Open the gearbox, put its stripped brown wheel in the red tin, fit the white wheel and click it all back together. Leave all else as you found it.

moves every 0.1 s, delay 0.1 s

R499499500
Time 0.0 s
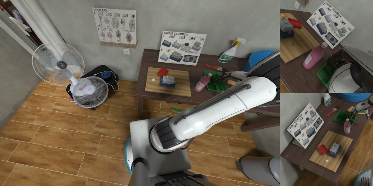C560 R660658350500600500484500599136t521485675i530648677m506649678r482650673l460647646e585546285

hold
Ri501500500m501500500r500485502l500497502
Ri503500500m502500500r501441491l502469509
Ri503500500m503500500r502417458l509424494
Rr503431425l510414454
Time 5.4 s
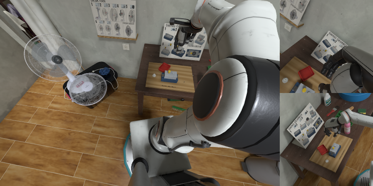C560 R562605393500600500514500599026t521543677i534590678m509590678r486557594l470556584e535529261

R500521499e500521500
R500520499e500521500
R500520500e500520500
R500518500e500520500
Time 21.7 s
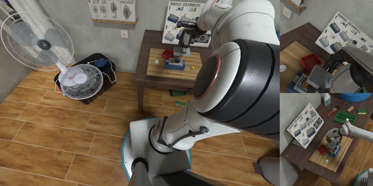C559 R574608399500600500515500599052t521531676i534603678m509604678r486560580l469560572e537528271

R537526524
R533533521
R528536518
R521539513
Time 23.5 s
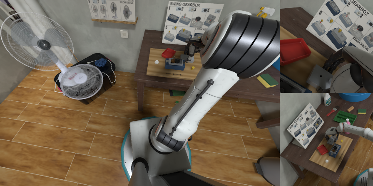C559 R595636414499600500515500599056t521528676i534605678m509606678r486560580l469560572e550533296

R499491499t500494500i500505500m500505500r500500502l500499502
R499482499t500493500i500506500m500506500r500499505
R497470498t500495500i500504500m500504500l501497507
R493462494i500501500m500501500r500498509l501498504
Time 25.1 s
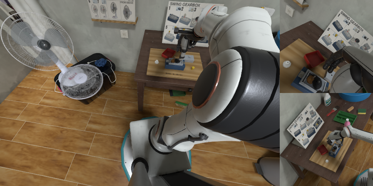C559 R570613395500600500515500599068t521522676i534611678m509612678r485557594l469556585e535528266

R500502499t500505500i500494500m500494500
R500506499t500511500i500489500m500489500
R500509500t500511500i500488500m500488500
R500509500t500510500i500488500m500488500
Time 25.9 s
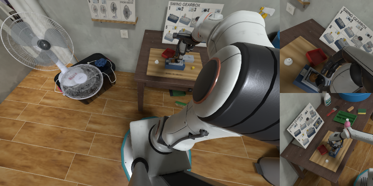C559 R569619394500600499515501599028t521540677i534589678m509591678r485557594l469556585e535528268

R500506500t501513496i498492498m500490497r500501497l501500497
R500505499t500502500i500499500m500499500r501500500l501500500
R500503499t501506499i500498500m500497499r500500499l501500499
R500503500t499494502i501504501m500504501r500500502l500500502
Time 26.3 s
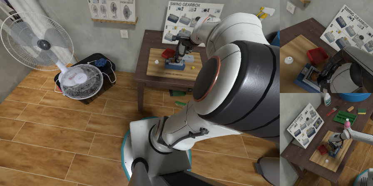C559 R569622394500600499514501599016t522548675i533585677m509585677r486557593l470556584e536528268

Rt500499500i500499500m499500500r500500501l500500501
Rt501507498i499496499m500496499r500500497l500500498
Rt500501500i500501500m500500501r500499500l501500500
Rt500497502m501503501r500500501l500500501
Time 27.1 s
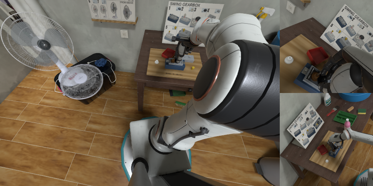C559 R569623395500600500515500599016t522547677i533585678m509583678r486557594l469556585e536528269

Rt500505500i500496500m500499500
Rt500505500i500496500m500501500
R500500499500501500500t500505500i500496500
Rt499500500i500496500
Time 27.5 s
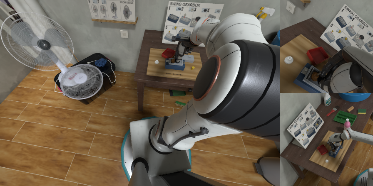C559 R569623395500600500515500599007t522553677i534580678m509583678r486557594l469556585e536528269

Rt500502499i500500499m500499500
Rt500508497i499498499m500496498r500500498l501500498
Rt501514495i499497498m500494497r500500496l501501496
Rt501511497r500500496
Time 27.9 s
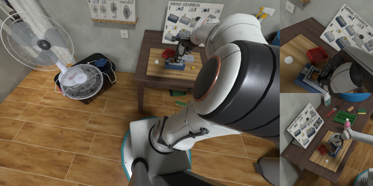C559 R569623394500600500515500599005t522555676i534579678m509582677r486557593l470556584e536528269

R500495500m500495498r500500496l501501496
R500490500i499496499r500500496l501501497
R502483499i499495499r500500496l501501497
R504477496t501512496i499494498m499495498r500501496l500501497
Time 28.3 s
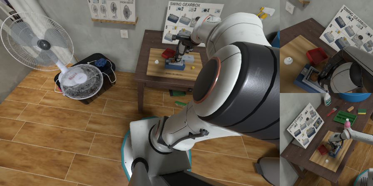C559 R569620394500600500515500599003t522556676i534579678m509582677r486557587l470557579e535528268

R512481488501500500500t501513496i498493498m499494498r500501496l500500497
R523490478t500511496i499494498r499501496l500501497
R531502471t500512496r499501496l500501497
R534511469i499493497l500501497
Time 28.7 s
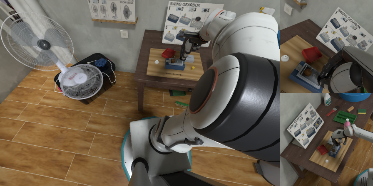C559 R577614388500600501515499599002t522557676i534579678m508581677r486558582l470558575e533528263

R530523472500499500500t500512496m500493497r500502498l500501498
R525532477i499497499m500492497
R517538483500500499500
R509539491r499502499
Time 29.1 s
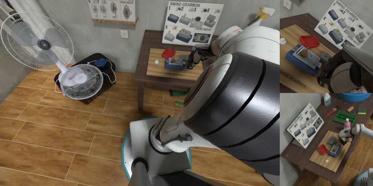C559 R589625377500600502514498599000t523559676i533575676m509581678r486560580l469560573e531528263

R504531496t501509497i499496499m500497499
R501519499
R500509499t499496502i500500501m500501502r500496514l501496512
R499505499500500500500t500497502i500503501m500499502
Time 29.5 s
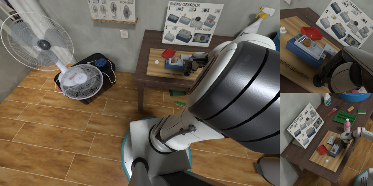C559 R591635376500600502515498599000t522563675i533576677m509576676r485561580l469559573e533528267

R500500500m500498502
Rt500498500i501500500m500501500
Rt500502499i500497500m500500499r500501498l501500499
Rt500504498i500495499m500499498r500501496l501501496
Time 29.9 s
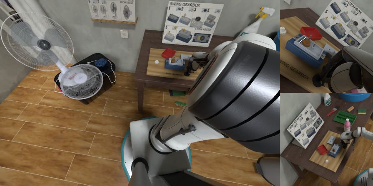C559 R591635376500600503515497599000t522561676i534578678m508576678r486557593l469556584e534528267

Rt500504499i499496499m500498499r500500496
R499500500t500502500i499498499m500499500
Rt500495501i499503500m500504501r500500501l500499501
R499496500t500487501i500508500m500510501r500500503l500500502
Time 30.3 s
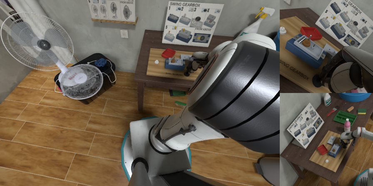C559 R591635376500600503515497599000t522561676i533577678m509576677r486557589l470557580e534528267

R499489500t500484501i500510500m500511500l500500503
R497478502r500500503
R492468505l500499502
R485464511499500500500l501499501
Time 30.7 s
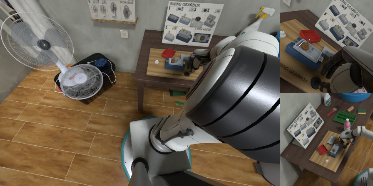C559 R590628376500600503515497599020t521546677i533587678m509587677r486557593l469556584e532528265

R477467517
R471473521499500500500
R467478524
R464483525
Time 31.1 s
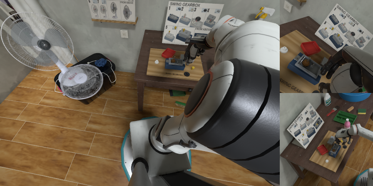C559 R579615384501600501515499599021t522545677i533587678m509587677r486557593l470555584e531528261

R464488525499500501500
R469495523
R477504517
R485508510
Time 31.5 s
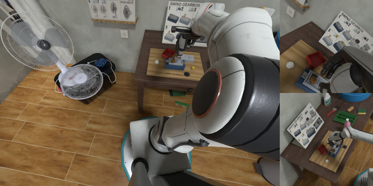C559 R565611394501600499515501599021t522545677i533587678m509587677r486557593l470555584e534528263

hold
hold
hold
hold
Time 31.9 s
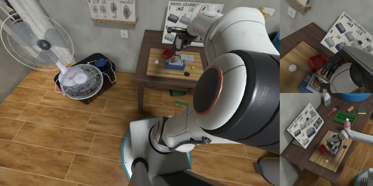C559 R562613396500600500515500599021t522545677i533587678m509587677r486557593l470555584e535528265

hold
hold
R500501500
hold
hold
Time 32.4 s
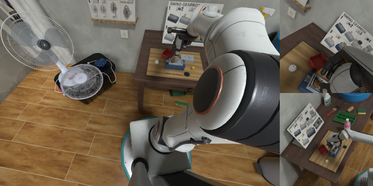C559 R562613396500600500515500599021t522545677i533587678m509587677r486557593l470555584e535528265

R500499499
R500500499t500502500i500499500m500499500
R501507499t500504499
R501515500t500502500
R500520500t500503499i500499500
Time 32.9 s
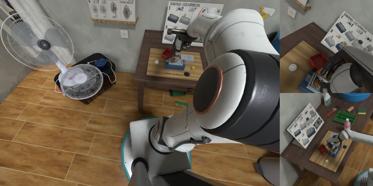C559 R563616396500600500515500599018t522548676i533587678m509586677r486557593l470555584e535528265

R500520499t500507498i500497499m500497499r500501497l500501497
R500516499t500501500i501500500m501500500r500500501l500501500
R500511500t500503499i500498499m500498499r500500499l500500499
R500506499t500506498i499497499m500497499r500500496l500500496
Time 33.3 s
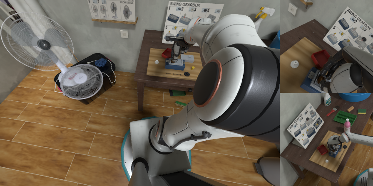C559 R563623396500600500515500599013t522551675i534585677m509585677r486557593l470556583e536528267

R500502499500499500500t500496501i500501501m500501501r500500501l500499501
Rl500500502
Rt500496502i500503501m500501501
Ri500498500m500498500l501500501
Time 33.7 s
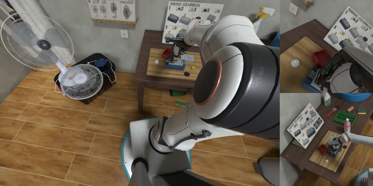C559 R563624396500600500514500599014t522551676i534586678m509586678r486557593l469556584e536528268

R501499499500501500500t500502501i500494500m500495500
R501500500t500503501i500495500m500495500
Rt499503500i500494500m500495500
Rt499500500i500494500m500495500
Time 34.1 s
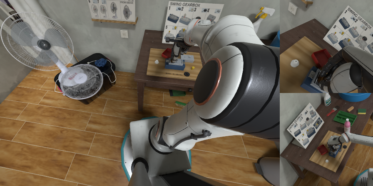C559 R563625396500600500515500599008t522552677i534581678m509581678r486557594l470555585e536528268

Ri500496500m500501500
Rt501507498i499499499m500498499r500500499l500500499
Rt501513497i499498498m500496498r500500496l500500497
Rt501512497i499497498m500495498l501500496
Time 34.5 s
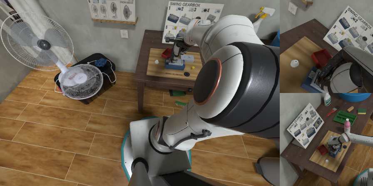C559 R563625396500600500515500599006t521553677i534579679m509580678r486557593l470555584e536528268

R500498500t501510497i499495498r500500496l501501496
R500494500r500500496l501501496
R500488500r500500496
R500477500t501511496m499494497r500501496l500501497
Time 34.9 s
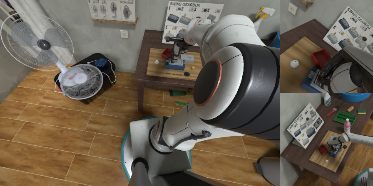C559 R563623396500600500515500599004t522554677i534578678m509580678r486557588l470556579e536528268

R500469500t501513496i499495498r500501496l500501497
R500468506500502500500m499493497r500501496l500501497
R500474513500505500500t501513496i499494498m500494497r500501496l500501497
R499488525500510500500l500501497
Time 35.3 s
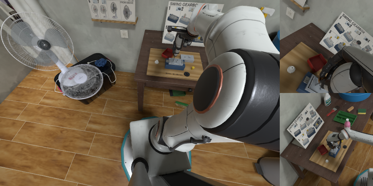C559 R563611398500600500517500598002t522555676i534578678m508579678r486558583l470558575e535528266

R498499536500515500500r499502498l500501498
R497509541500517499500
R497514542500518499500
R497520538501518499500r500502499l500501500
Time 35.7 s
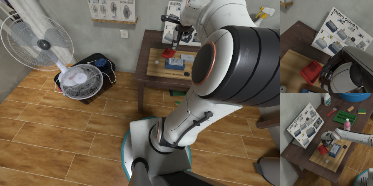C559 R562612413500600499539501592002t522555676i534578678m509579677r486560580l469559573e538528278

R498524534501517499500
R498528524501515499500
R499527513502512499500
R500517504
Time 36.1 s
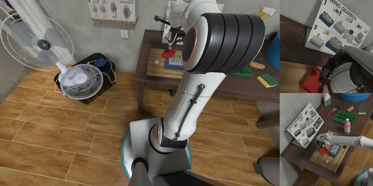C559 R561623425500600499560501580002t522555676i534578678m509579677r486561580l469560572e538531295

R500505500501502500500
hold
Rt500508498i498496499m500496499
R500501499
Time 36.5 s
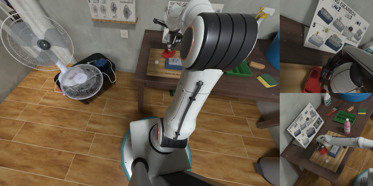C559 R561625426500600500563500578002t522555676i534578678m509579677r486561580l469560572e538532298

R499507500500498500500
R499514500500497500500m500496498
R499517500
R500516500
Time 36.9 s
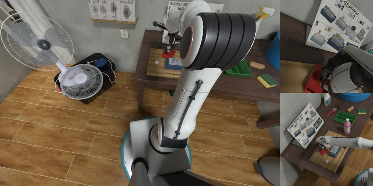C559 R561630426500600500561500579003t522555677i533579678m509579678r486561580l469560572e538533299

R500513499
R500508499
R500503499
hold
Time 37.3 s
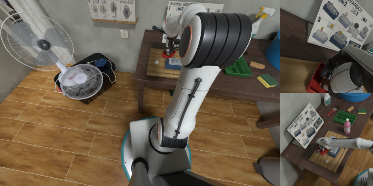C559 R561635427500600500561500579003t522555677i533579678m509579678r486561580l469560572e538533301

Rt501509497i499495498
Rt501511497m500495498
Rt501511496i499494498
Rt500507497i499498498m500497498r500499502l501499502
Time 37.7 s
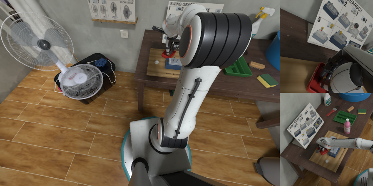C559 R561635427500600500561500579003t522555677i534578678m509579678r486561580l469560572e538533301

Rt500498499i500504499m500503499r500498506l501499504
Rt500491500i500508500m500508500r500498508l502495508
Rt500490501i500508501m500508501r500498506l501497509
Ri500507501m500507501r500499503
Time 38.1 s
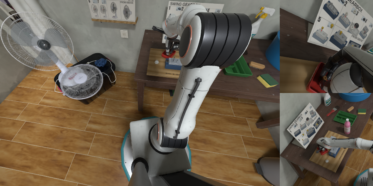C559 R561635426500600500561500579013t522550676i534584677m509585677r486559587l470556579e538533301

R500498499i500506501m500503500r500500503l500501504
R500491499i500502500m500501500r500500503l500500502
R500483499i500499500m500499500r500500503
R496477496500496500500i500498500r500500503
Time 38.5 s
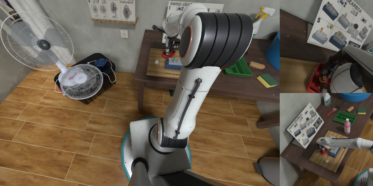C559 R561633426500600500561500579023t522545677i534590678m509589678r486558591l469556584e538533300

R490475491500492500500t500501500r500499502
R482479483500488500500r500499502
R475486477500486500500
R471492474500484500500
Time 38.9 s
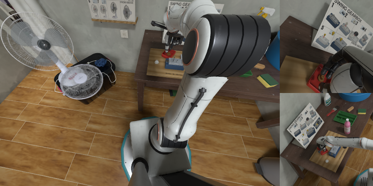C559 R555624421501600500549500587021t522546677i534588678m509588678r486557594l469556584e538531293

R470496473500484501500
R470500473499484501500
R472503474499485501500
R476508479499487501500
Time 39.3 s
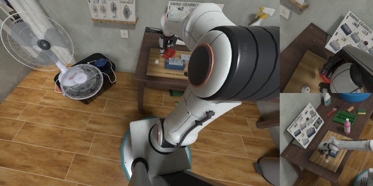C559 R542623410502600501527499596021t522546677i534588678m509588678r486557594l469556584e537528279

R483512484499489501500
R491510491
hold
hold
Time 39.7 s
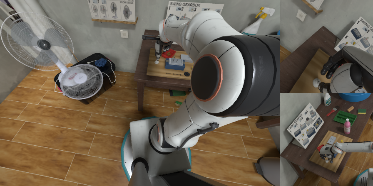C559 R535626405501600500515499599021t522546677i534588678m509588678r486557594l469556584e536528273

R501500500500500501500
hold
hold
R499506499
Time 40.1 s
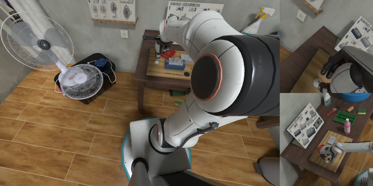C559 R535626405500600500515500599021t522546677i534588678m509588678r486557594l469556584e536528273

R498513499
R499517499
R500516500
R500513499
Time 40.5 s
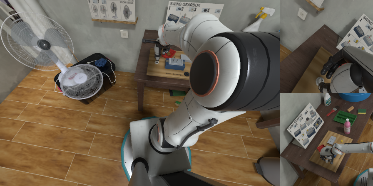C559 R535632405501600500515500599021t522546677i534588678m509588678r486557594l469556584e536528275

R500509499
R500503500500499500500
hold
hold
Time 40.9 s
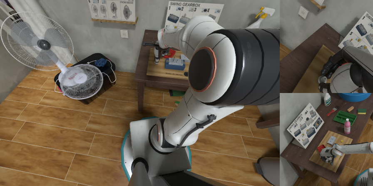C559 R535636405500600500514500599021t522546677i534588678m509588678r486557594l469556584e536528277

R501499499
Rt500503500i500497500m500497500
R501499499500501500500t500505500i500495500m500495500
R501499500t500505500i500494500m500495500
Rt499505500i500494500m500495500
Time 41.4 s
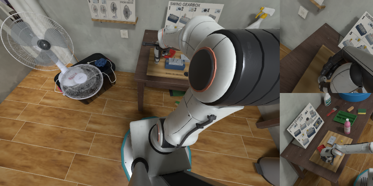C559 R535635404500600500515500599014t522549677i534584678m509584678r486557594l469556584e536528277

Rt499505500i500494500m500495500
Rt500505500i500494500m500495500
Rt500501499i500498499m500499499
Rt501506497i499497498m500498498r500500499l501500499
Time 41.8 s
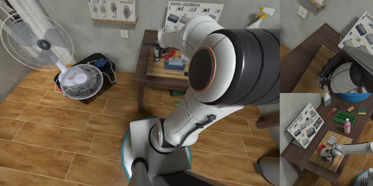C559 R535635405501600500515500599005t521553677i534578679m509580678r486557594l469556584e536528277

Rt501512496i498496498m500496498r500500496l501501496
R501498499t501510497m500496499
R501489499r500500496l501501496
R503478498501499500500i499495498m499495498r500500496l501501497
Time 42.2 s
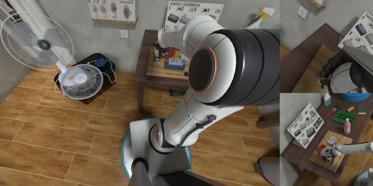C559 R535635404501600500515500599004t521555676i533579678m509580678r486557590l470557581e536528277

R511466496502500500500r500500496l501501497
R520458492502500500500r499501496l500501497
R529458489r499501496l500500497
R536464487501500500500t502510497i499494498m500495497r500501496l500501497
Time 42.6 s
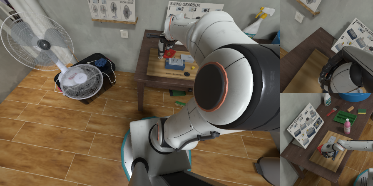C559 R541619402501600503514497599003t521555676i533578678m508579678r486558585l470558577e536528269

R542473485501500499500t502511497r500501496l500501497
R542481485501500499500t502512496m500495497l500501497
R534493489501500499500r499502498l500501498
R522505493i498493498m500494498
